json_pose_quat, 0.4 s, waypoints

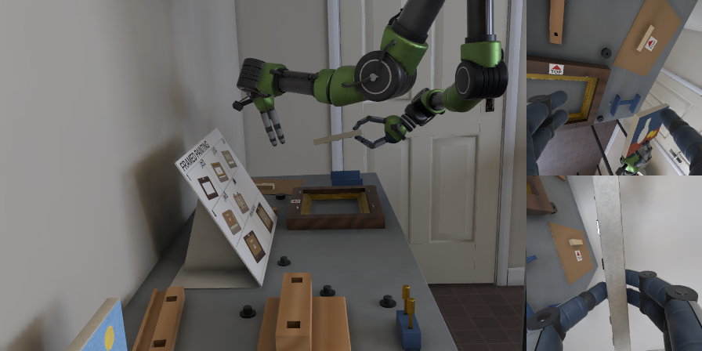R 414 -416 173, 98 20 -8, 11 -15 98, 11, tips 0 -13 143, 12 16 147, -12 16 147. L 600 -118 244, -6 -54 -84, 40 -78 48, 100, tips 0 59 145, 12 -58 146, -12 -58 147. Base. Camera 123 1278 476, 34 -91 -24, -94 -33 -6
{"right": {"position": [0.414, -0.416, 0.173], "rotation": [0.381, 0.510, 0.527, 0.563], "gripper": 0.011, "thumb": [0.000, -0.013, 0.143], "index": [0.012, 0.016, 0.147], "middle": [-0.012, 0.016, 0.147]}, "left": {"position": [0.600, -0.118, 0.244], "rotation": [0.272, 0.939, 0.191, -0.085], "gripper": 0.100, "thumb": [0.000, 0.059, 0.145], "index": [0.012, -0.058, 0.146], "middle": [-0.012, -0.058, 0.147]}, "base": [0.000, 0.000, 0.000]}

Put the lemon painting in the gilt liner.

{"right": {"position": [0.460, -0.370, 0.231], "rotation": [0.217, 0.672, 0.396, 0.586], "gripper": 0.000, "thumb": [0.000, 0.011, 0.130], "index": [0.012, -0.009, 0.135], "middle": [-0.012, -0.009, 0.135]}, "left": {"position": [0.638, -0.141, 0.306], "rotation": [0.402, 0.848, 0.323, -0.121], "middle": [-0.012, -0.058, 0.146]}}
